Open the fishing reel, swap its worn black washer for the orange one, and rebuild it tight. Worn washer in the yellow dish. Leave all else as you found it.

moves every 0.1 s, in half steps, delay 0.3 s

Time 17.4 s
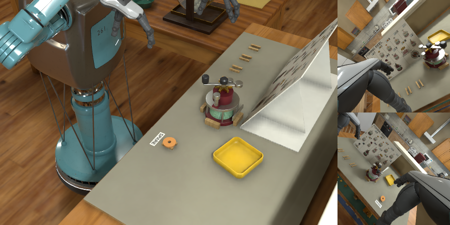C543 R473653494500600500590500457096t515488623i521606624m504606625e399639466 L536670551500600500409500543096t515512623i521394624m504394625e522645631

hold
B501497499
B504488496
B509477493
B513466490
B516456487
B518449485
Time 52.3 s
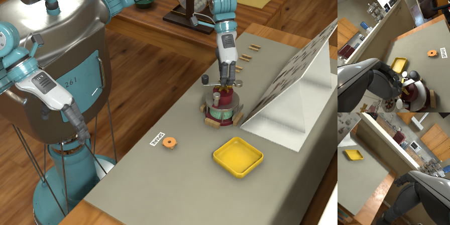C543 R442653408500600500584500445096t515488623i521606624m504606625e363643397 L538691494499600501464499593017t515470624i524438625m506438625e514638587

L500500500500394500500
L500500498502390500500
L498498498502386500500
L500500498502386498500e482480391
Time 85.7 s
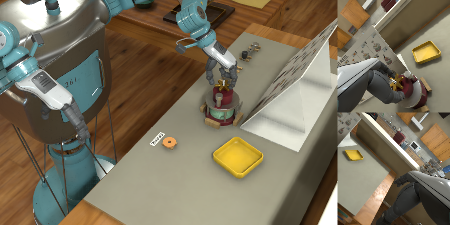C543 R442653408500600500584500445096t515488623i521606624m504606625e363643397 L537697495500600500408500538028t515482624i516422625m506456575e518645579

hold
Li499502500
Lt500497500i500501500
L502500500t500495500
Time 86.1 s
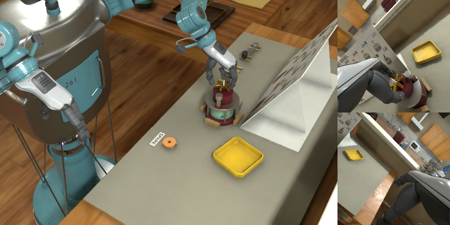C543 R442653408500600500584500445096t515488623i521606624m504606625e363643397 L537697495500600500408500538028t515482624i515422626m506456575e518645579

L504500499
L506500497t500496500
L506500497t500496500
L504500497t500496500
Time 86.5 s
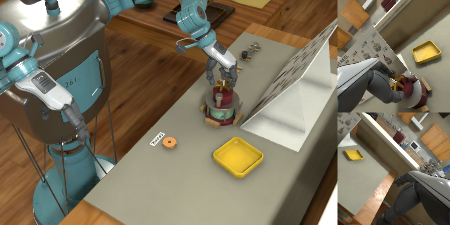C543 R442653408500600500584500445096t515488623i521606624m504606625e363643397 L537697495500600500408500538025t515479624i515423626m506456575e518645578

L504500497t500496500
Lt500496500
L502500500500496500500t500498499i500504499m500500499
L500500500500480500500t501494498i501508499m500500497
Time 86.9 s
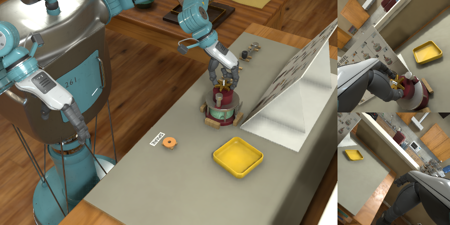C543 R442653408500600500584500445096t515488623i521606624m504606625e363643397 L538697495500600500408500538020t515475624i515423626m506456575e518645578

L500500498500460500500t501490497i501512498e501488464
L500500498500430500500t501488497i501511498m500500497
L502498498500404500500t502487497i501509498m500500497e495482411
L502500498502392500500i501507499m500500497e489482402
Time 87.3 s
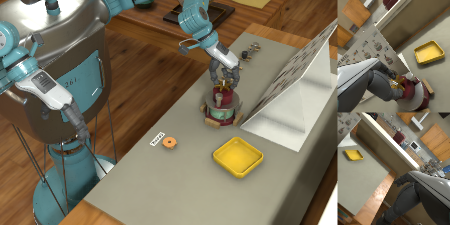C543 R442653408500600500584500445096t515488623i521606624m504606625e363643397 L538697495499600500404500529016t515473624i515428625m506456573e518644574

L502498500502396498500m500500497e474470402
L502494500502434498500t502488497m500500497e476466436
L502490500500474498500m500500497
L502492502m500500497
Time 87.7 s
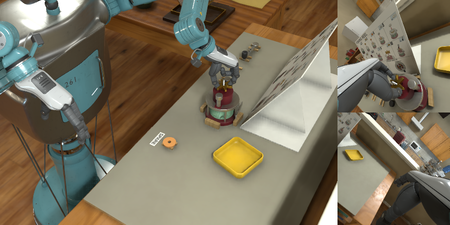C543 R441653408500600500584500445096t515488623i521606624m504606625e363643397 L538697494499600500407499463012t515471624i516432624m506456569e515640555

hold
Lt501494499i500504499m500499497
Lt501497500i500501500m500499498
L502498500m500499500
